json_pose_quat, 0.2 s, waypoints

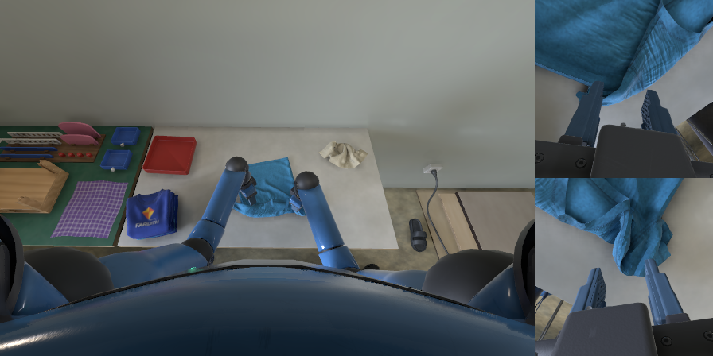R 427 -130 105, 6 -2 -100, 77 -64 6, 45. L 458 79 93, -10 -12 -99, -79 -60 15, 44. Base. Camera 95 0 964, 47 0 -88, 1 -100 0
{"right": {"position": [0.427, -0.130, 0.105], "rotation": [0.022, 0.904, 0.426, 0.021], "gripper": 0.045}, "left": {"position": [0.458, 0.079, 0.093], "rotation": [0.076, 0.894, -0.441, -0.017], "gripper": 0.044}, "base": [0.000, 0.000, 0.000]}

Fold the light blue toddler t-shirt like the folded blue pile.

{"right": {"position": [0.424, -0.132, 0.100], "rotation": [0.015, 0.922, 0.386, 0.013]}, "left": {"position": [0.461, 0.065, 0.088], "rotation": [0.088, 0.862, -0.497, -0.039], "gripper": 0.039}}
